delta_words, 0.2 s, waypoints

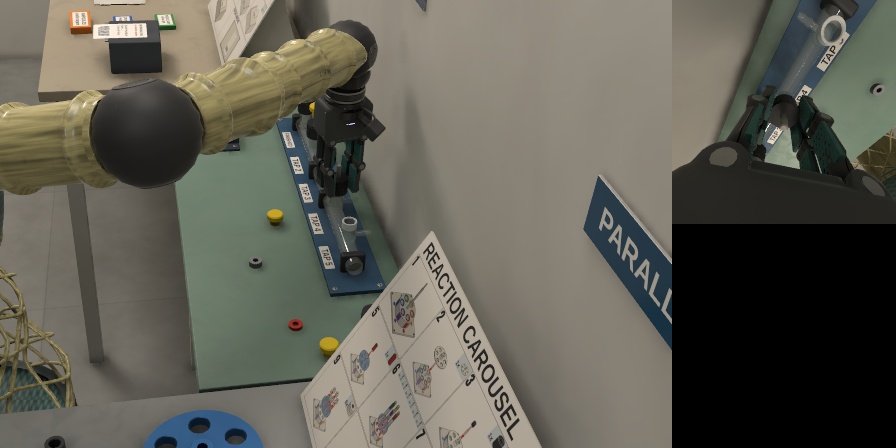R 54 783 1240, 0 100 1, -91 0 -42, 30. Camera 881, 4 58 82, 100 -7 0

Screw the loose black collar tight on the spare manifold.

R near 1 cw 23 close 5
